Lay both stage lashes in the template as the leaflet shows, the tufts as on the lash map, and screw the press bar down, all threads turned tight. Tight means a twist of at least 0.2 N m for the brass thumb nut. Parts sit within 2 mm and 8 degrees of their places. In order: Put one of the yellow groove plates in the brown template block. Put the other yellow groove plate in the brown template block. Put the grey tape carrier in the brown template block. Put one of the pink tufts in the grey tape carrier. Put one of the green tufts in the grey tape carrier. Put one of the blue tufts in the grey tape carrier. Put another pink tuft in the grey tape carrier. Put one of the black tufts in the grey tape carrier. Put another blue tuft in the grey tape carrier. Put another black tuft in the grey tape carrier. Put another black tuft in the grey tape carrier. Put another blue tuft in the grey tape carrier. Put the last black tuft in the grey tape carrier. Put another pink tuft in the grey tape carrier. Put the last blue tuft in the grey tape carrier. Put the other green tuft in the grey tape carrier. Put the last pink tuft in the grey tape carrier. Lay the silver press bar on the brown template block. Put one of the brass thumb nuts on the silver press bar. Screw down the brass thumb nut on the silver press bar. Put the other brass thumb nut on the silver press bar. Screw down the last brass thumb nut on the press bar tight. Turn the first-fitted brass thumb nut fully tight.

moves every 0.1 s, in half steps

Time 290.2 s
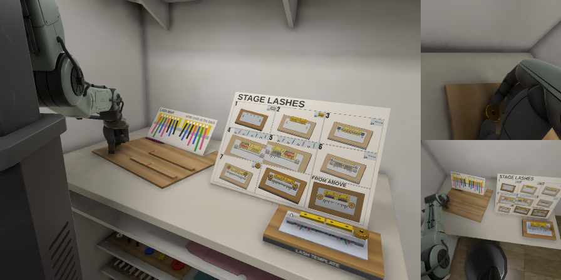C519 R408596489500600503488497599011t522534628i524575631m508552589r487549579e424517375

Rt501507498i501494497
Rm500500496r500500496
Rt500507498i501493497m500500496r500500497
Rm500500496r500500497
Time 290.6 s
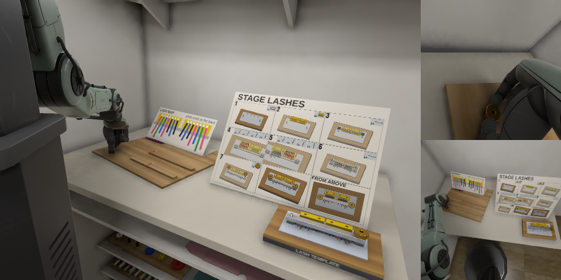C519 R408596489500600503488497599009t522536628i524575630m508552583r487549574e424517375

Ri501493498m500500496r500501497
Rt501507498m500500496r500501497
R500490500
R500476500m500500497r500501497
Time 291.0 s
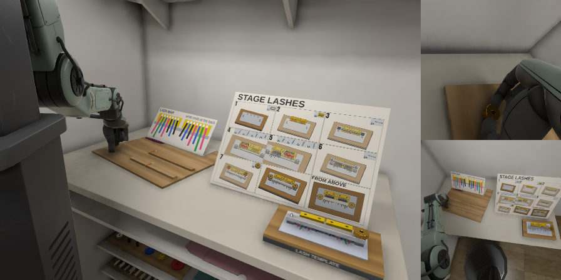C519 R408595489500600504488496599009t522536629i524575631m508552579r487550571e424517375

R513464488
R536460469m500501498r500501498
R562468449m500502498r500501498
R583480435
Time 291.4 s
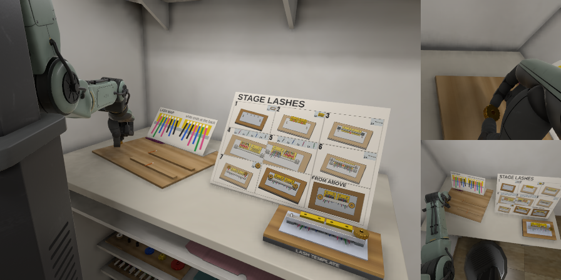C519 R418587481499600504488496599009t522536629i524575631m508554576r487551568e426519366

R593488424
R595490420500498500500
R596492423
R596492423498498499500
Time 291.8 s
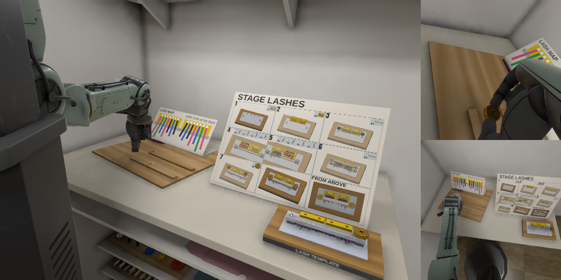C519 R439584464499600505487495599010t522536629i524575631m508554576r487551567e426520351

R594492422
R592492426
R590492429
R588494428496498498500
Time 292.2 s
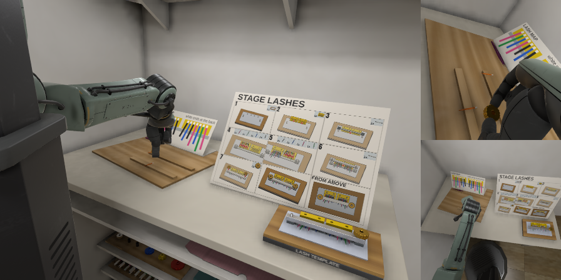C519 R460582448499600505486495599010t522536629i524575631m508554576r487551567e422519345

R588496428
R588498428498498499500
R588500428
R591502427496498498500
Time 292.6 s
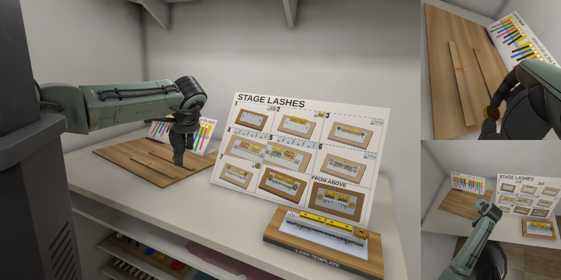C519 R479582432499600505485495599010t522536629i524575631m508554576r487551567e421519347

R594502427
R595502425
R596502423496498498500
R596502421
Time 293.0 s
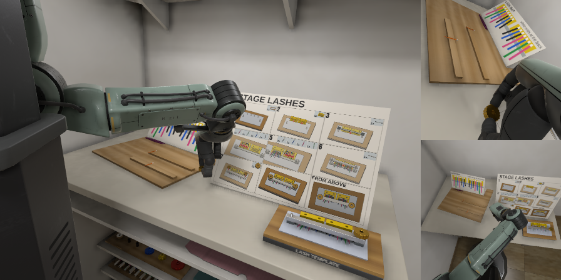C519 R500582415499600505483495598010t522536629i524575631m508554576r487551567e428520352

R599502420
R599500420497498501500
R599500420
R598500422
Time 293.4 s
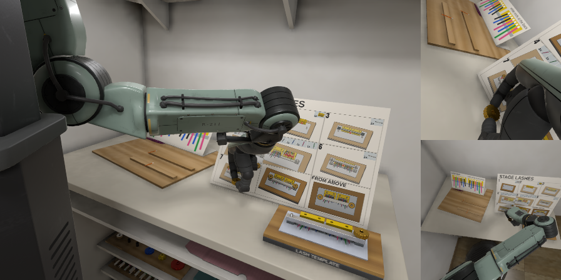C519 R521582397499600505482495598010t522536629i524575631m508554576r487551567e446518354

R596500423
R589500427496498498500
R582498432
R569500443
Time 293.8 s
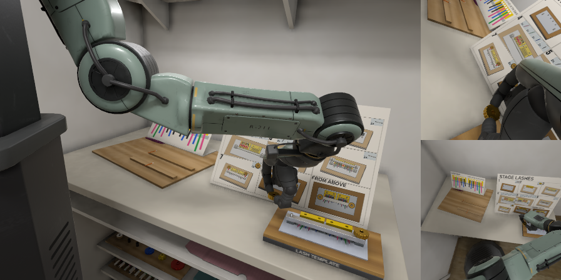C519 R541582382499600504481496598010t522536629i524575631m508554576r487551567e465512351

R555504454
R536510469498500499500
R522514484
R509512496
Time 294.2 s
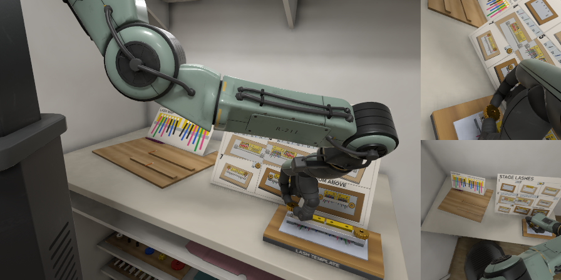C519 R548585376499600504481496598010t522536629i524575631m508554576r487551567e476506349

hold
hold
hold
R498502499
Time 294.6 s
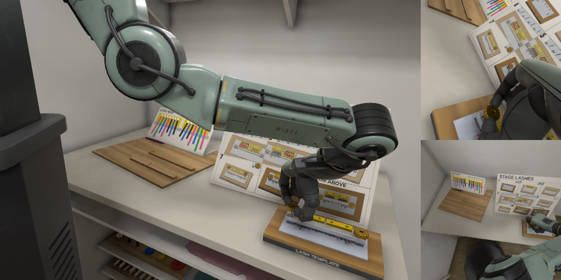C519 R548585376499600504481496598010t522536629i524575631m508554576r487551567e476506349

R496506498
R496506498
R500504500
R500504500
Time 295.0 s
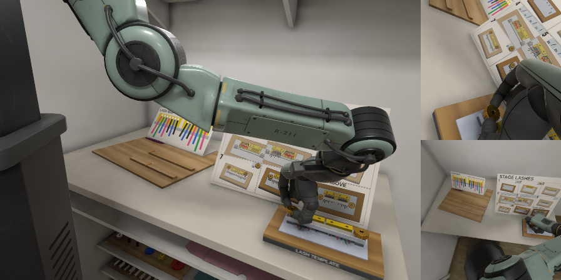C519 R548586376499600504481496598010t522536629i524575631m508554576r487551567e476506349

R500504500
R500504500
R499504502
hold
hold
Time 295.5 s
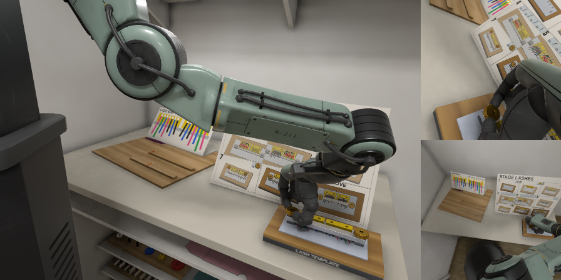C519 R548587376499600504481496598010t522535629i524574631m508554576r487551567e477506349

R500502500500514500500
R500502500500532500500
R500502500500548500500
R499502497500562500500
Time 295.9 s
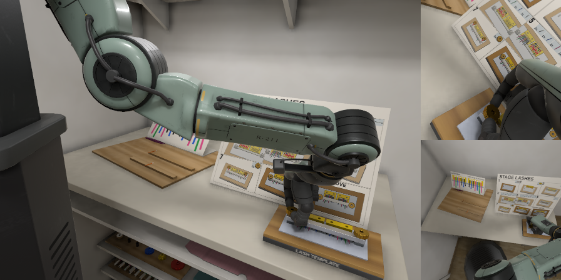C519 R548587375500600504509496599010t522535629i524574630m508554576r487551567e469510348

R498502499498568499500
R498502499498566499500
R498502499501554498500t502507497
R500502500501538498500
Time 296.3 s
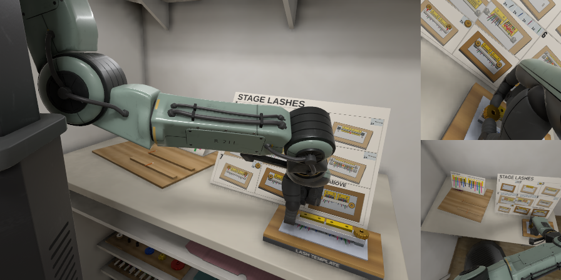C519 R548587375501600503551496586010t522536629i524574631m508554576r487551567e452516349

R500502500500520500500
R500502500500508500500
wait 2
R499502502t501503499i501497499
Rt499500500i500499500
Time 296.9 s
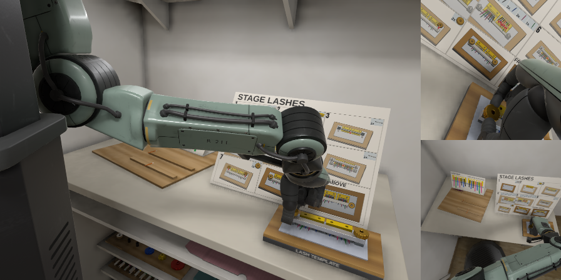C519 R548587375502600503556496582010t523535629i524575631m508554576r487551567e449517350

Rt500499500i500501500
Rt500499500
Rt501499500i500501500
Rt501498500i500501500
Rt500495500i499504500
R500500500t500495500
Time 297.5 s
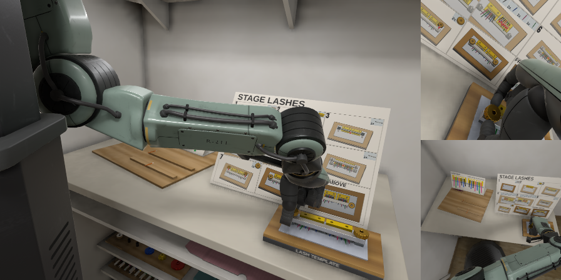C519 R548587375502600503556497582016t523531629i523578631m508554576r487551567e449517350

Rt500497500i500503500m500499502r500499502
Rt500501500i500502500m500499507r500498506
Rt500503500m500498509r500499507
Rm500499509r500499507
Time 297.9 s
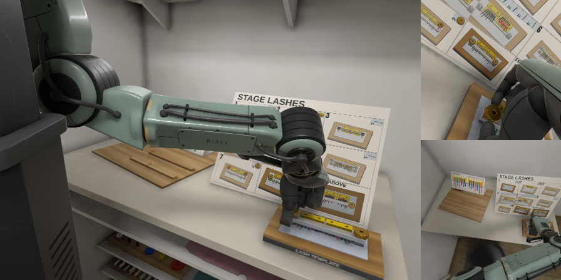C519 R548587375502600503556497582017t523531629i523581631m508552584r487550573e449517350

Rm500500507r500499506
Rr500499505
hold
R491500504
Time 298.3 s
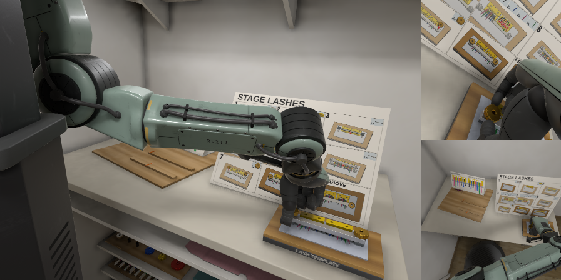C519 R548587375502600503557497582016t523532629i523581631m508552589r487548579e449517350

R477502515497500501500
R467502508m500500501
R467500481
R484500474
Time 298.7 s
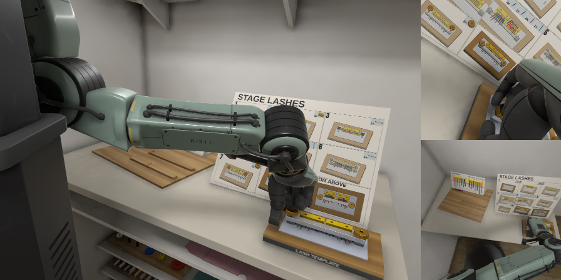C519 R541588374502600502557498582016t523532629i523581631m508552590r487549579e443518350

R513500491
R533502497
R539500489i499500500
R532500473
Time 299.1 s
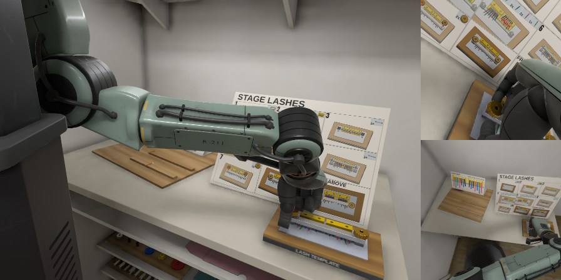C519 R547588372501600502556498583017t523532629i523584631m508552590r487549579e448517350

R516500461i500497499
R518498487i500496499
R538498540
R533500555
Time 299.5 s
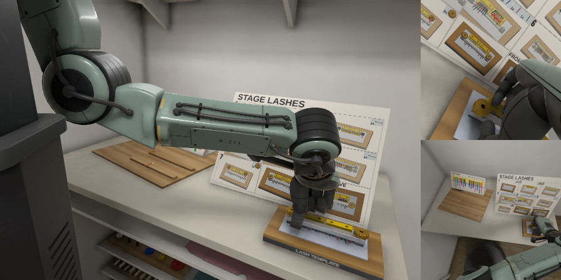C519 R553587374501600502556498583015t523532629i523580630m508552590r487549579e455515349

R496500525i500501500
R469500504i500501500
R456500511t502501500
R463500528
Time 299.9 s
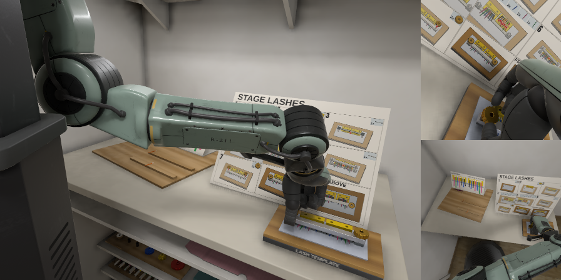C519 R548588376501600502556498583017t520530630i523581630m508552590r487549579e450517350

R480502544t504501499
R486502520t503502498
R468502461t501503498
R472500441t500501500
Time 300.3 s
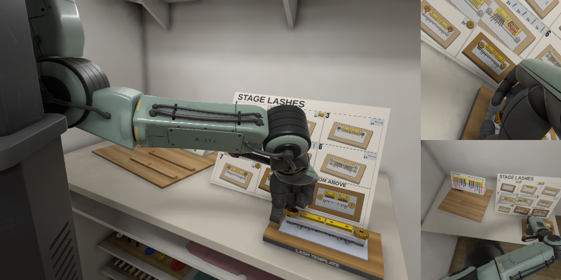C519 R542588375501600502557498582016t524532628i523581630m508552590r487549579e444518351

R501498471t499500501
R528498494
R539500489
R533500474
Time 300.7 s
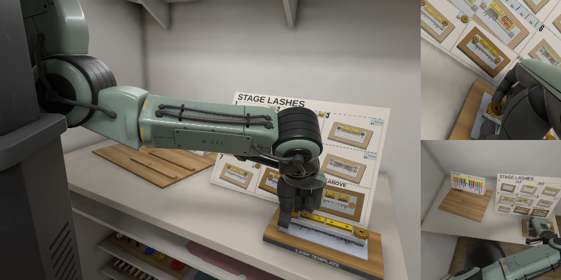C519 R547588372501600502556498583017t523532629i523584631m508552590r487549579e448517350

R517500462i499496499
R516498486i500496499
R536498539i500496499
R533498555i500499500
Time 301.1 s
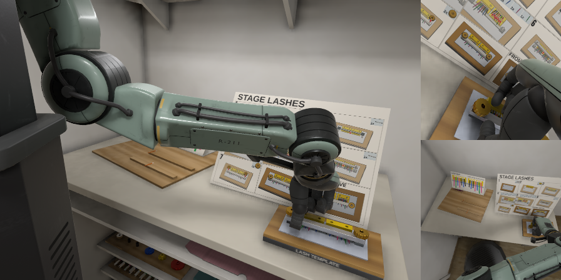C519 R553587374501600502556497583015t523532629i523580630m508552590r487549579e455515349

R498500526i500501500
R470502505
R458500512t502501499
R461500527
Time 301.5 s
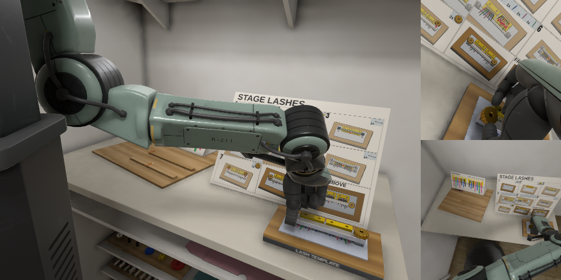C519 R548587376501600502556498583017t520530630i523581630m508552590r487549579e451517350

R477502545
R485502521t503502498
R470502462
R472500441t500501500
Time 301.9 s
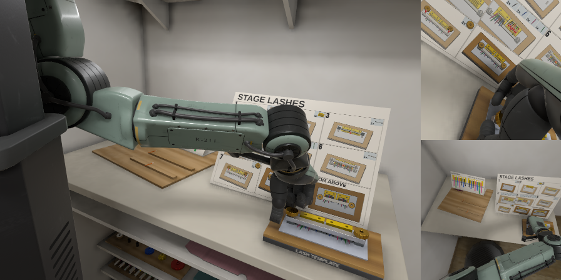C519 R542588375501600502557498582016t524532628i523581630m508552590r487549579e444518351

R502498470t499500501
R526498493
R539498489
R535500475
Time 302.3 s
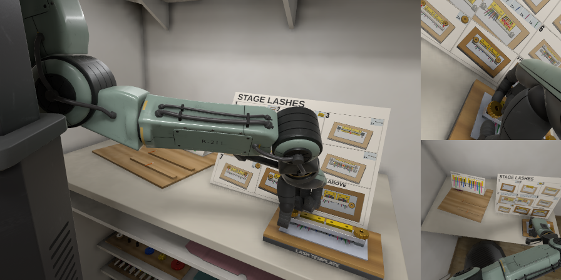C519 R547588373501600502556498583017t523532629i523583631m508552590r487549579e448517350

R517500462i499497499
R502498465i500496499
R496498482
hold
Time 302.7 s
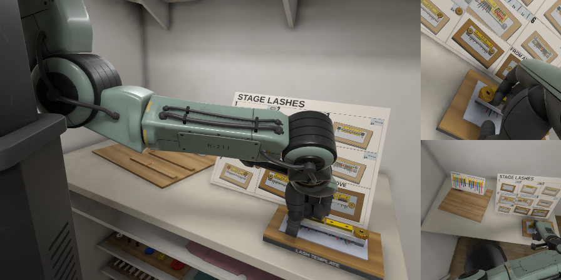C519 R548587366501600502557497582016t523532629i523580630m508552590r487549579e451516348

hold
hold
R526500538
R544498567
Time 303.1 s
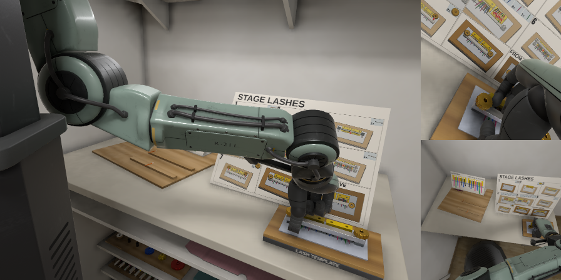C519 R552588372501600502557498582015t523532629i523579630m508552590r487549579e453516349

R517498547i500501501
R479500510
R462500508i500501500
R459500519i500501500
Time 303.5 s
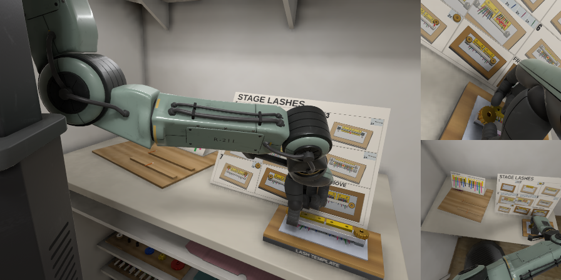C519 R549588376501600502556498583017t519530630i523580630m508552590r487549579e451516350

R472500537
R486500540t504502498
R480500492
R465502442
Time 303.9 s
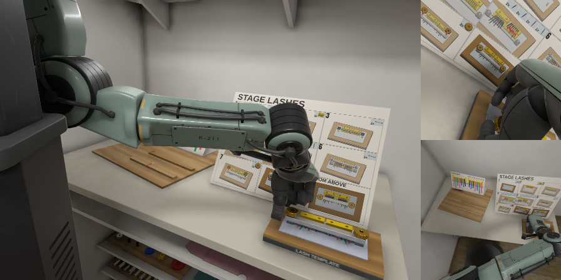C519 R543588377501600501556498583016t524532628i523581631m508552590r487549579e446518351

R484500452t499500500
R518498487
R537498494
R540500482
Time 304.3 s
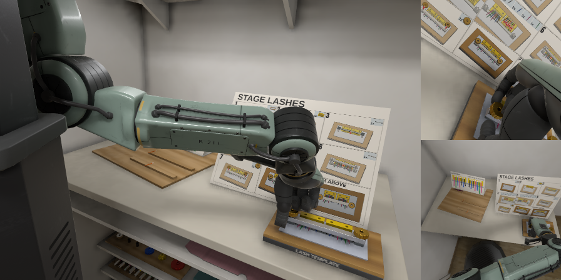C519 R546588373501600502556498583017t523532628i523584631m508552590r487549579e447517350

R528500467i499497499
R513498466
R524498510
R539500556i500498499
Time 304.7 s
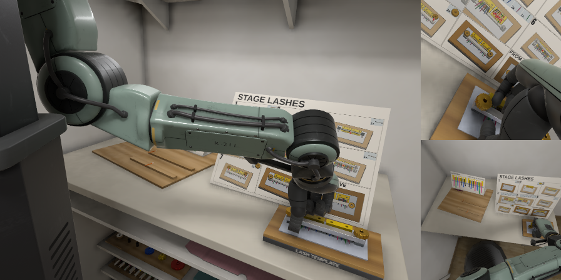C519 R552588372501600502557497582016t523532628i523581630m508552590r487549579e453516349

R517500545i500500499
R482500513i500501500
R462498508
R457500518
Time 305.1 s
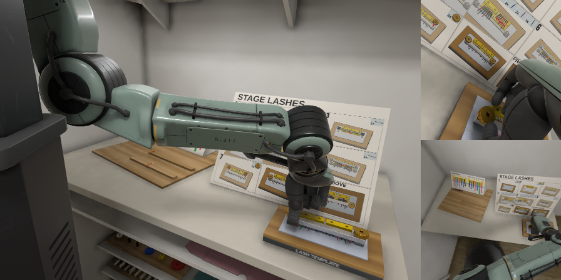C519 R549588376501600502556498583017t519531629i523581630m508552590r487549579e452516350

R470500536t504501500
R486502540t504501499
R479502494t502502499
R467502442
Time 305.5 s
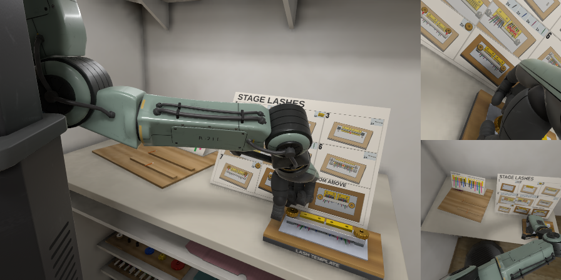C519 R543588377501600501556498583016t524532628i523581630m508552590r487549579e446518351

R486498452t499500500
R516498486
R533498492
R538500483i499497499
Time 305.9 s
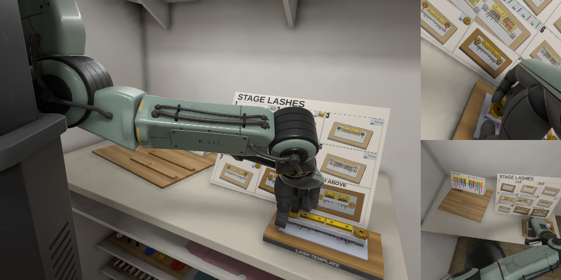C519 R546588373501600502556498583018t523531628i523584631m508552590r487549579e447517350

R527500469
R515498467i500495499
R526498511
R539498556
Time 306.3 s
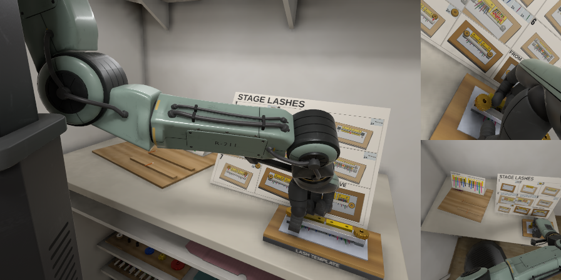C519 R552588372501600502557497582016t523531629i523579630m508552590r487549579e453516349

R516500544i500501500
R481502511
R463500506
R459500519
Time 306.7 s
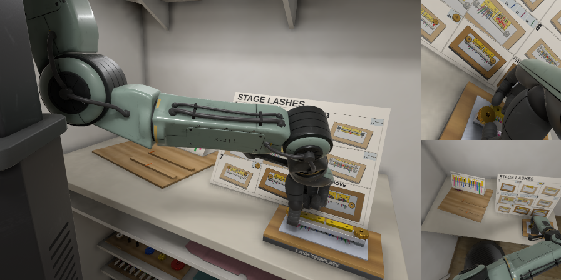C519 R549588376501600502556498583017t519530629i523581630m508552590r487549579e452516350

R470500536t504501500
R484502539t504502499
R479502494t502503499
R466502444
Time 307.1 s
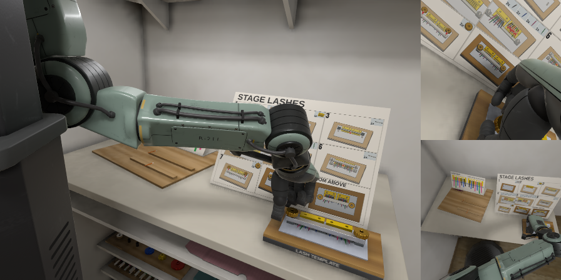C519 R543588377501600501556498583015t524532629i523581630m508552590r487549579e446518351

R484498452t499500500
R516496486
R535498493
R539500482
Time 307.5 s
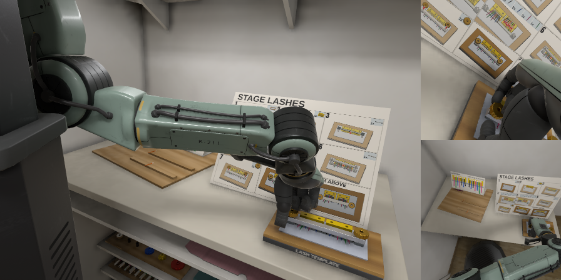C519 R546588373501600502556498583017t523532629i523584631m508552590r487549579e447517350

R528500467
R508500462i500496499
R498498472
Ri500496499
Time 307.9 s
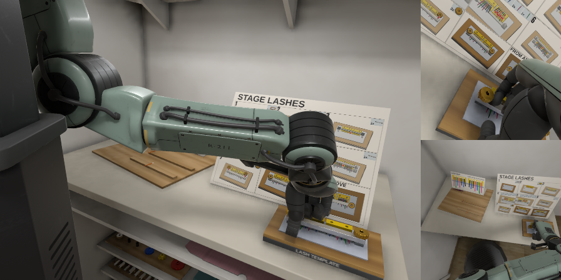C519 R548588366501600502557497582016t523532629i523581630m508552590r487549579e451517348

hold
hold
R527500539
R544500567
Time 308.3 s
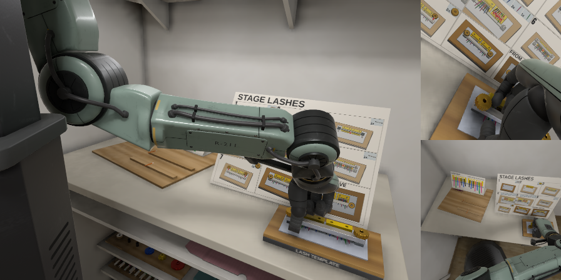C519 R552588372501600502557498582015t523532629i523579630m508552590r487549579e453516349

R517498547i500501500
R478498511i500502501
R461498507
R459500519
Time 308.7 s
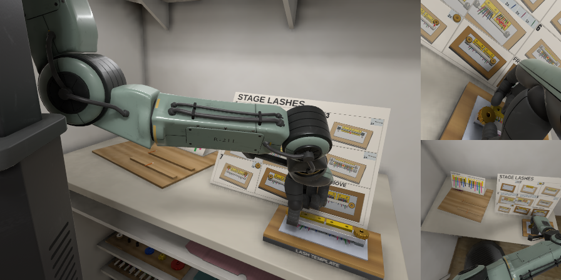C519 R549588376501600502556498583017t519530630i523581631m508552590r487549579e451516350

R472500537t505501499
R486500540
R480502492
R465502442
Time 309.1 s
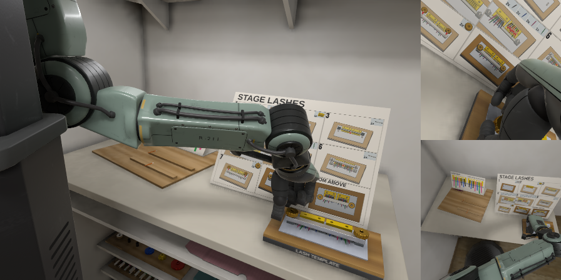C519 R543588377501600501556498583016t524532628i523581631m508552590r487549579e446518351

R484498452t499500500
R516498486
R535500493
R540500482i499499499
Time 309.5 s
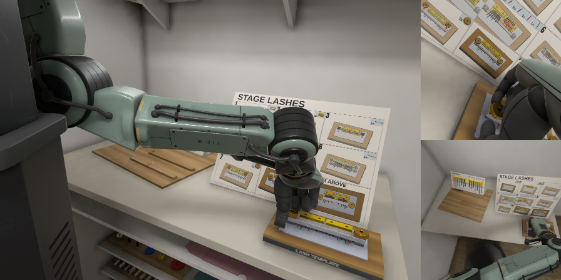C519 R546588373501600502556498583017t523532628i523584632m508552590r487549579e447517350

R528500467
R515498467i500496498
R526498511
R539498556
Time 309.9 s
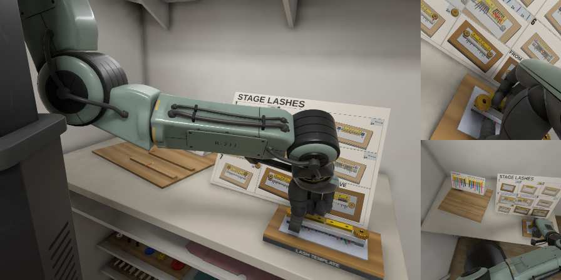C519 R552588372501600502557497582016t523531628i523580630m508552590r487549579e453516349

R516500544i500500501
R481502511i500501501
R463500506
R457500518
